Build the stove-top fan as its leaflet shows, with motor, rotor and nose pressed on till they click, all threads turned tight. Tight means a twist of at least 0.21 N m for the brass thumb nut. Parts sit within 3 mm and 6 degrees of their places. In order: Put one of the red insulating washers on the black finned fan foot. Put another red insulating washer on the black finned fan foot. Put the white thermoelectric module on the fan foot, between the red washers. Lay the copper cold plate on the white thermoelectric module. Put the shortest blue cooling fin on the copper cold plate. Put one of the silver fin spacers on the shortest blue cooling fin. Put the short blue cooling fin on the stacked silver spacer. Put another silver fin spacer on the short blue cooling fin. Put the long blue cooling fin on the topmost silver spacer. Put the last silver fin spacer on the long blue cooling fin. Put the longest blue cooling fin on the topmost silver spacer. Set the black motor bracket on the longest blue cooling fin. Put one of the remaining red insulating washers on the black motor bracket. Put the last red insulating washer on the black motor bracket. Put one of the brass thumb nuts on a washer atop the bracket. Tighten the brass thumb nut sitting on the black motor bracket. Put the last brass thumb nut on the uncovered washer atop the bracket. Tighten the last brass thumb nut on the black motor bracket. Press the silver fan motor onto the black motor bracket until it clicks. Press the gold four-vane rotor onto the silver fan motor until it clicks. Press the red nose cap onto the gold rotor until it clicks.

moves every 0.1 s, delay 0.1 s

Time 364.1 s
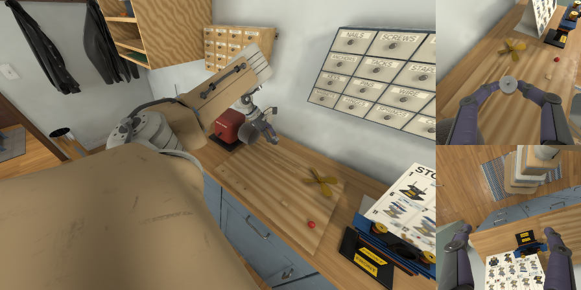C542 R582567217500600500457500591126t500426646i500574647e586497163 L564609377568571482475500403025t500521645i500479646e517530347 E565542

R499482498e499479501 L499481498e500480500
R499488498e502482502 L499487498e499484501
R499494498e502489502 L499492499
hold
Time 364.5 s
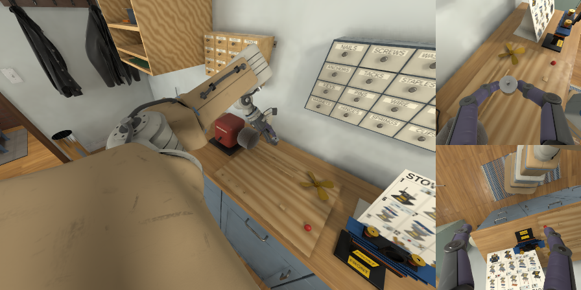C542 R582568217500600500457500590126t500426646i500574647e587497163 L564610377568571482475500403025t500521645i500479646e517531348 E565542

hold
hold
hold
hold
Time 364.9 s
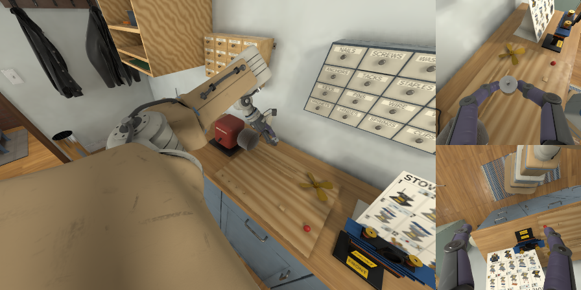C542 R582569217500600500457500591126t500426646i500574647e587498163 L564611377568571482475500403025t500521645i500479646e517531348 E565542

B500498504
B502493514
B503486527
B505478541
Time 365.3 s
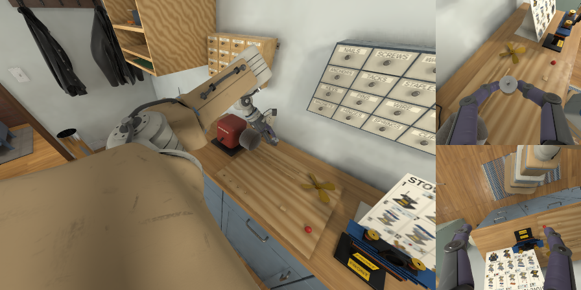C542 R583568217500600500457500590126t500426646i500574647e586498162 L564611377568571482475500403025t500521645i500479646e519531347 E565542

R500501496 B507472552
B508468561
B509464568
B511461574
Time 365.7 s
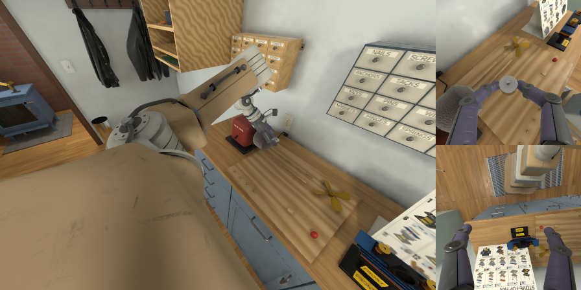C542 R583569217500600500457500591126t500426646i500574647e584498162 L564610377568571482475500403025t500521645i500479646e520531349 E565542

B511462574
B510464570
L499501499 B509466565
B507471555
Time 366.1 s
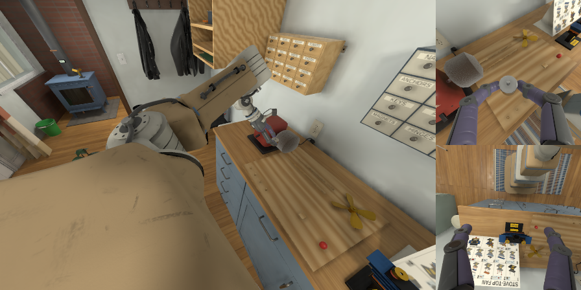C542 R582569217500600500457500590126t500426646i500574647e584498163 L564610377568571482475500403025t500521645i500479646e519531349 E565542

B505476544
B504483531
B502491517
hold
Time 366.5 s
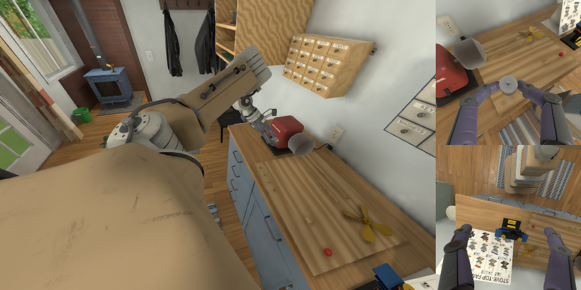C542 R582569217500600500457500590126t500426646i500574647e587498164 L564610377568571482475500403025t500521645i500479646e517531348 E565542

hold
hold
hold
hold
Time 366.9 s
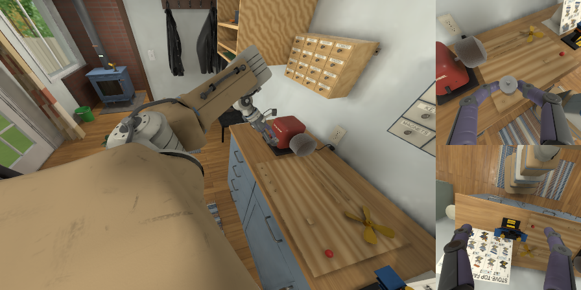C542 R582568217500600500457500590126t500426646i500574647e587498163 L564611377568571482475500403025t500521645i500479646e518531347 E565542

E498501
E482502
E454504
E420506
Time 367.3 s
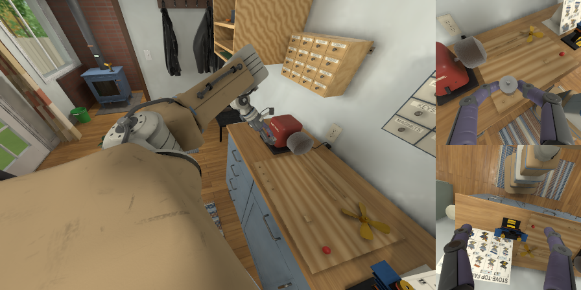C543 R583568220500600500454500589126t500426646i500574647e589497167 L558610379569571485478500402025t500521645i500479646e513531348 E563542

E391509
E372510
E366511
E376510
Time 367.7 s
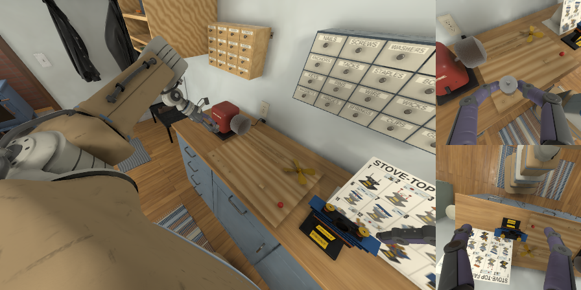C545 R578568259500600500419500558126t500426646i500574647e608497214 L484610390568571517525500403025t500521645i500479646e458530342 E536545

E399508
E434505
hold
hold
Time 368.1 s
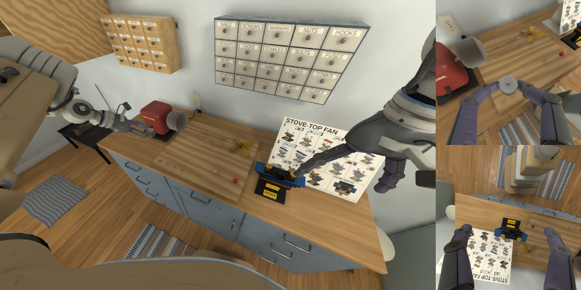C547 R559567288500600500402500521126t500426646i500574647e605496259 L421609370556571543562500421025t500521645i500479646e416530315 E512546

hold
hold
hold
hold
L508500493498497502500e513487500
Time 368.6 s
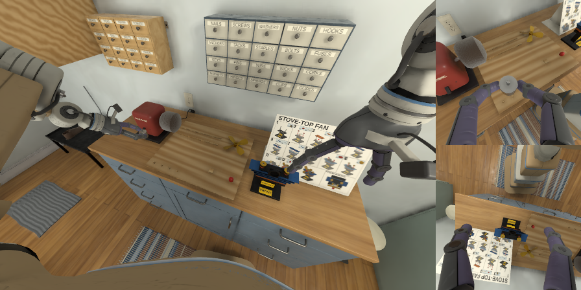C547 R557567290500600500402500518126t500426646i500574647e604496262 L417609368554571545564500423025t500521645i500479646e413530313 E511547

L515498485495494503500e524477500
L517486476497497501500e517466494
L516476470500502499500e502460487
L511476473503504498500e493465485
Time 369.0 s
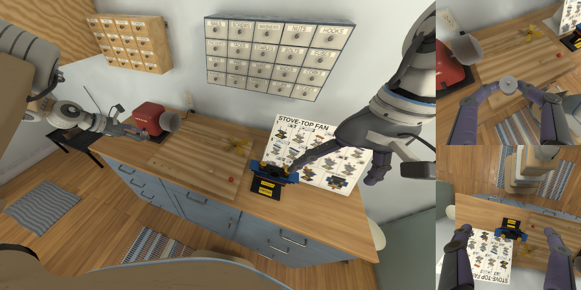C547 R557567290500600500402500518126t500426646i500574647e604496262 L422605361551573545568499426025t500521645i500479646e419521312 E511547

L506483482503504498500e491477488
L502491491502503499500e493489493
hold
hold
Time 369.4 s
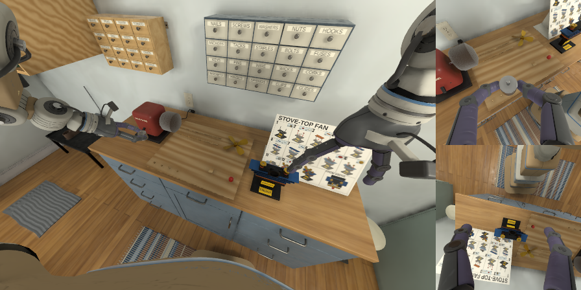C547 R557567290500600500402500518126t500426646i500574647e604496263 L424599355554571546565500424025t500521645i500479646e417510308 E511547

hold
Lt500477490i500533484
L501500498
L501500498
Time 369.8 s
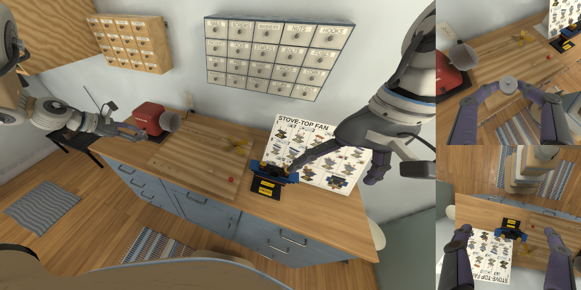C547 R557567290500600500402500518126t500426646i500574647e604496262 L424599355554571545564500423025t500521645i500479646e417510307 E511547

L501500498
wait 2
R501503498 L501501498
R501506498e499504500 L501505498e506508503
R501512498e499510500 L501512498e509518505
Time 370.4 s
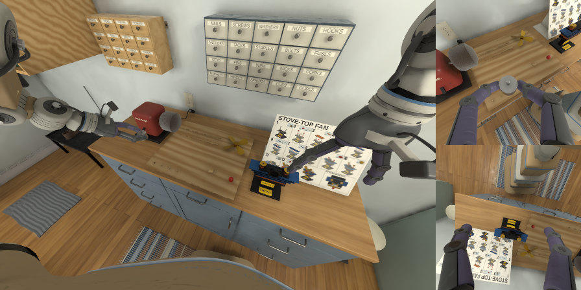C547 R557567290500600500402500518126t500426646i500574647e604496262 L424599355554571545564500423025t500521645i500479646e417510307 E511547

R501518498e498516500 L501517499e509524505
R501522498e499519500 L501521499e507526504
R500527498e500522502 L501526498e505529504
R500526498e500523502 L501525498e503526503
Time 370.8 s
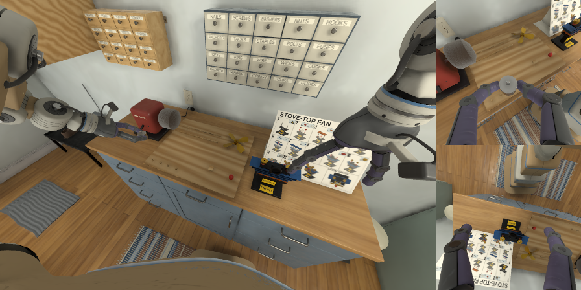C547 R557568290500600500402500518126t500426646i500574647e604496263 L424599355554571545564500423025t500521645i500479646e420514310 E511547

R501522498e499520501 L501521499e501521500
R501521498e499519500 L500521498e500519500
R501520498e499518500 L500519498e500518500
R501520499e499518500 L501519498e501518500
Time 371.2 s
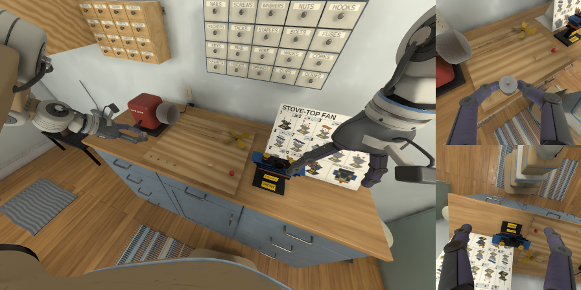C547 R557569290500600500402500518126t500426646i500574647e604497263 L424601354554571545564500423025t500521645i500479646e420515310 E511547

R501521499e499519500 L501520499e501518500
R500521498e499519500 L501520499e501519500
R500520498e498519500 L500519499e501518500
R501521498e499520501 L500521498e501519500
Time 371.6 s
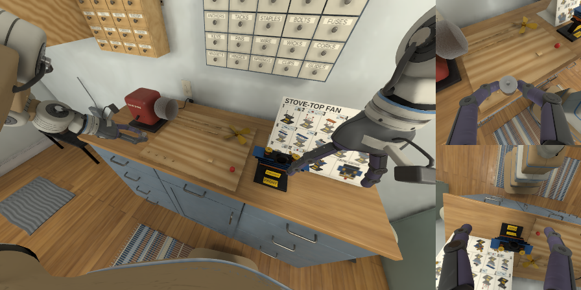C547 R557569290500600500402500518126t500426646i500574647e604497263 L424601354554571545564500423025t500521645i500479646e420515310 E511547

R501521498e499519500 L501520498e501519500
R501521498e499519500 L501520499e501518500
R501522498e499520501 L501521499e501519500
R501521499e499520501 L501520498e501519500
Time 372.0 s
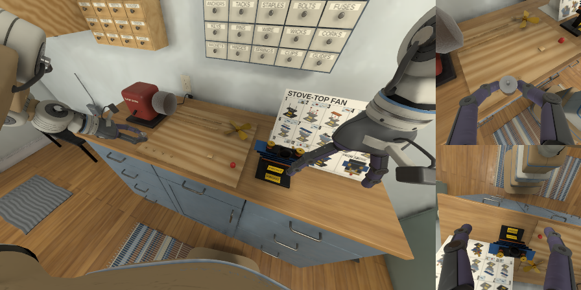C547 R557569290500600500402500518126t500426646i500574647e604498263 L424601354554571545564500423025t500521645i500479646e420516310 E511547

R500521499e499519500 L501520498e501518500
R500521498e499519500 L500520498e501519500
R501517498e498517499 L500516499e501516499
R501512498e498513498 L501511499e502511498
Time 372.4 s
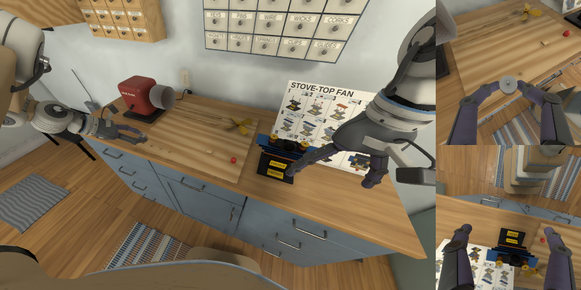C547 R557569289500600500402500518126t500426646i500574647e604497263 L424601354554571545564500423025t500521645i500479646e420515310 E511547

R501506498
L501501498
hold
hold
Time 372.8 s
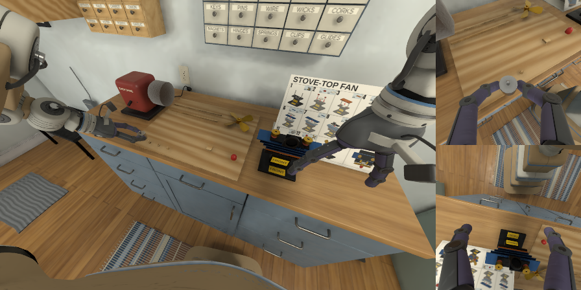C547 R557567289500600500402500518126t500426646i500574647e604496262 L424599353554571545564500423025t500521645i500479646e420513309 E511547

hold
B500499501
B497495507
B491486519
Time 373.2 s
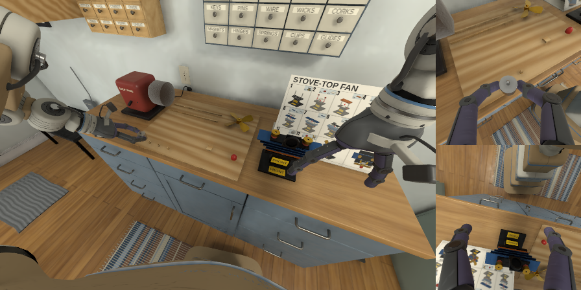C547 R557567289500600500402500518126t500426646i500574647e604496262 L424599353554571545564500423025t500521645i500479646e421514309 E511547

B483475534
B478466546
B474459555
B472456560
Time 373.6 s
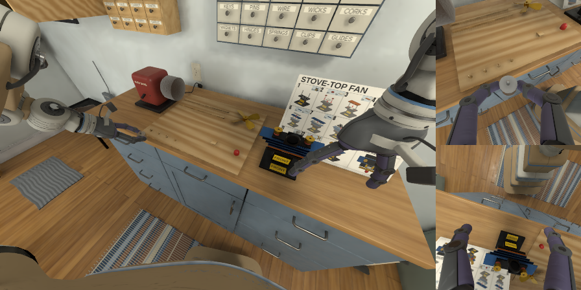C547 R558567288500600500402500518126t500426646i500574647e604496261 L425599353554571545564500423025t500521645i500479646e421513313 E511547

B473456559
B476461552
B480469543
B486479529
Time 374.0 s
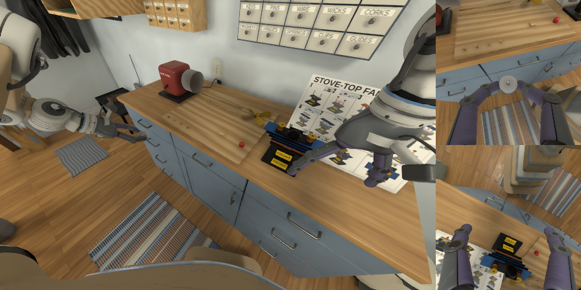C547 R557567289500600500402500518126t500426646i500574647e603496263 L424599354554571545564500423025t500521645i500479646e420514313 E511547

B493490514
hold
hold
hold
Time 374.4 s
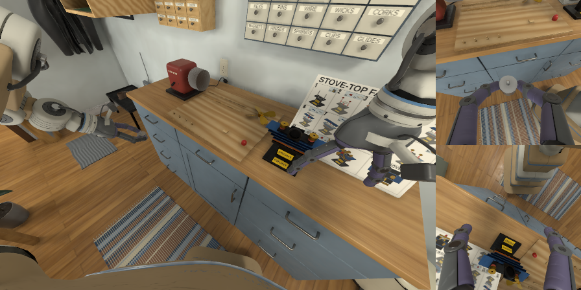C547 R557567290500600500402500518126t500426646i500574647e603496263 L424599354554571545564500423025t500521645i500479646e420514310 E511547

hold
hold
hold
hold
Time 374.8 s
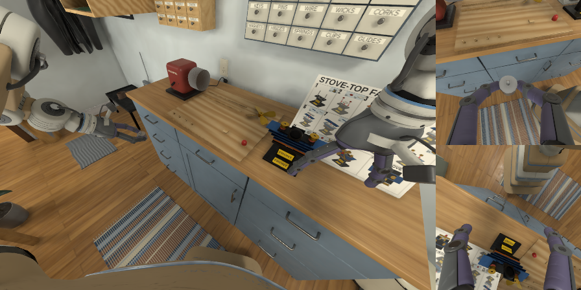C547 R557567289500600500402500518126t500426646i500574647e604496262 L424599353554571545564500423025t500521645i500479646e420514309 E511547

L496495502499497503500e503489495
L489489507498493506500e508480492
L479482514497487510500e519480492
L469477522497482513500
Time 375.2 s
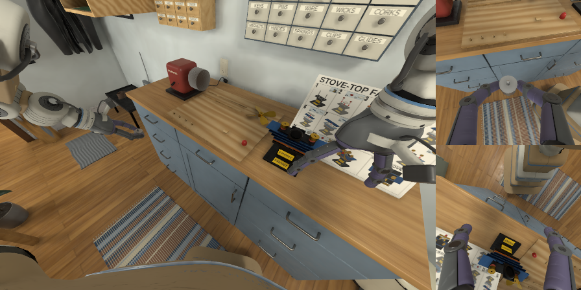C547 R557567289500600500402500518126t500426646i500574647e604496262 L422597355549574547568501426025t500521645i500479646e422510308 E511547

L463475527499479515500
L460474530502478517500
L458473531505480518500
L458473530507482518500
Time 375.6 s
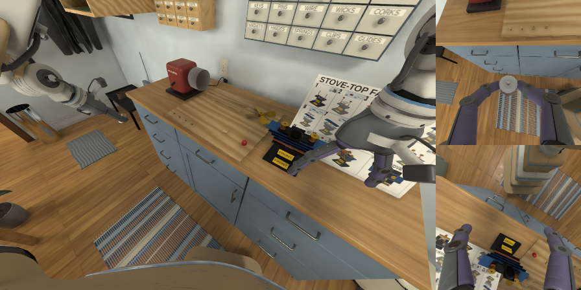C547 R557567289500600500402500518126t500426646i500574647e604496262 L403585369513582556585520452025t500521645i500479646e433504305 E511547

L458473530508485519500e517504501
L458472530509489520500e512507503
L459472530509493522500e508512506
L459473530509496523500e503516509
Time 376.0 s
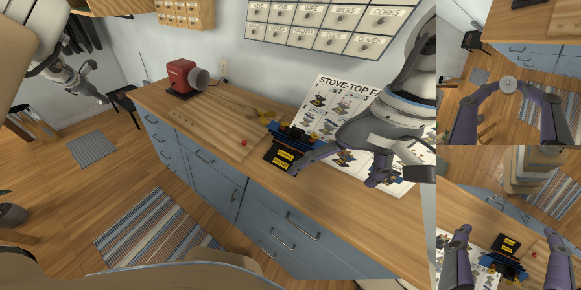C547 R557567289500600500402500518126t500426646i500574647e604496262 L385574381483575563585544471025t500521645i500479646e439505305 E511547

L461475529508497520500e495516509
L465477525507498516500
L474483518506499510500
L483489510505499505500
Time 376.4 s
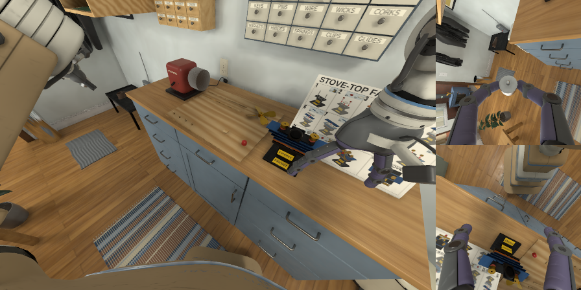C547 R557567289500600500402500518126t500426646i500574647e604496262 L368563394461560569570568480025t500521645i500479646e437511309 E511547

L492495504
hold
R501501498 L501500499501500501500
hold
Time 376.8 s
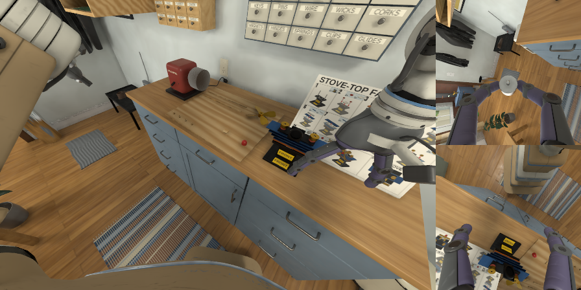C547 R557567289500600500402500518126t500426646i500574647e604496262 L363560397457556571567572484025t500521645i500479646e434513310 E511547

hold
hold
Le502511505
Le506523509
Le505529510
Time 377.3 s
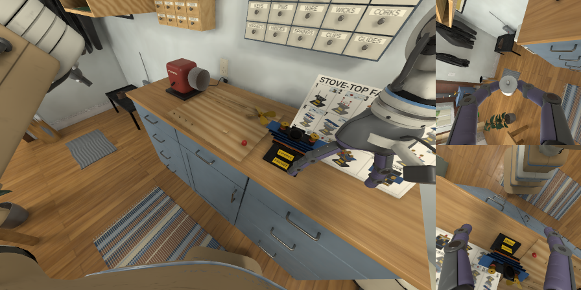C547 R557567289500600500402500518126t500426646i500574647e604496262 L363560397457555571567573484025t500521645i500479646e435515311 E511547

Le502530509
Le499530508
Le497530506
Le493528506
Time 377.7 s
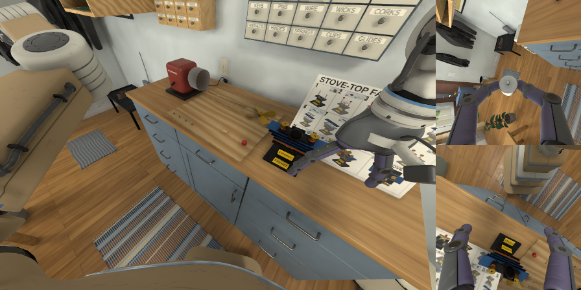C547 R557567289500600500402500518126t500426646i500574647e604496262 L363560397457555571567572484025t500521645i500479646e437528314 E511547

Le491528504
L500500498e489528503
Le486528501
Le485526500
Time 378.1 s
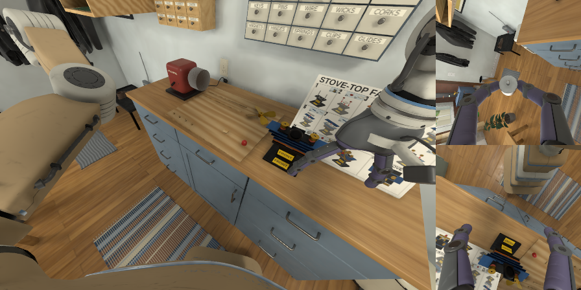C547 R557567289500600500402500518126t500426646i500574647e604496262 L363560397457555571567572484025t500521645i500479646e434541316 E511547

Le481525498
Le480523497
Le480521496
Le478522494
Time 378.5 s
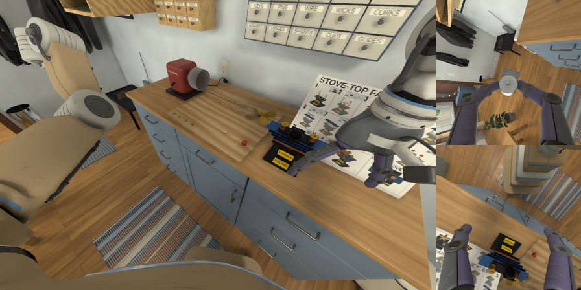C547 R557567289500600500402500518126t500426646i500574647e604496262 L363560397457556571567572484025t500521645i500479646e427553315 E511547

Le478519493
Le478517492
Le481514492
hold
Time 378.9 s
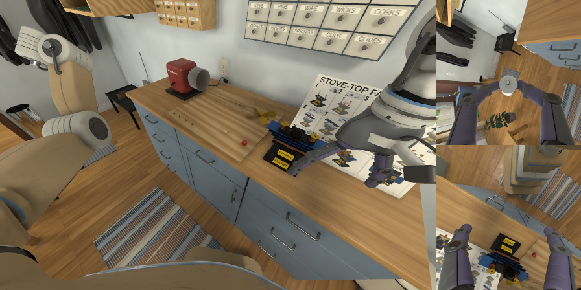C547 R557567289500600500402500518126t500426646i500574647e604496262 L363560397457556571567572484025t500521645i500479646e417562312 E511547

hold
hold
hold
hold
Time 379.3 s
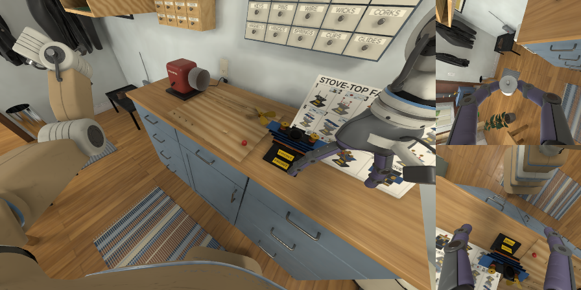C547 R557567289500600500402500518126t500426646i500574647e604496262 L363560397457556571567572484025t500521645i500479646e415565311 E511547

B500502497
B501507489
B503514478
B505522467
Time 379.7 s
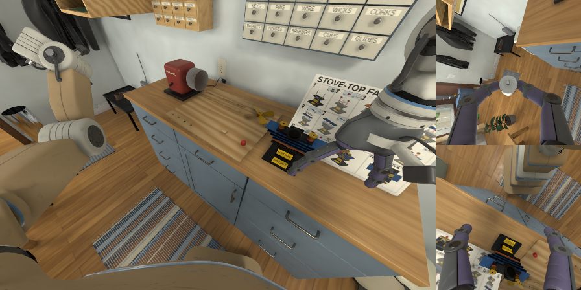C547 R557567289500600500402500518126t500426646i500574647e604496263 L363560397457555572567573484025t500521645i500479646e414565310 E511547

L499502500 B506528457
B508533448
B509539439
B511544431
